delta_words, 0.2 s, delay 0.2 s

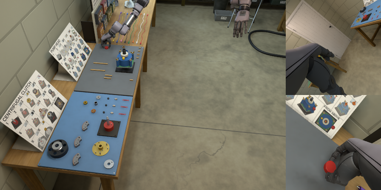R -324 1198 1827, 0 100 0, -99 0 10, 17, tips 15 23 124, 22 68 126, 5 43 74, -11 40 66, -27 38 59. L 612 806 1384, 11 94 -31, 51 21 83, 96, tips 15 12 123, 26 -105 124, 5 -106 125, -16 -106 122, -40 -102 103. Base. Camera 1213, 0 70 71, 100 0 0

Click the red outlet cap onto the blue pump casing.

R close 17t502529491i498473489m500500497r500500497l500500497 L right 0 B500500500
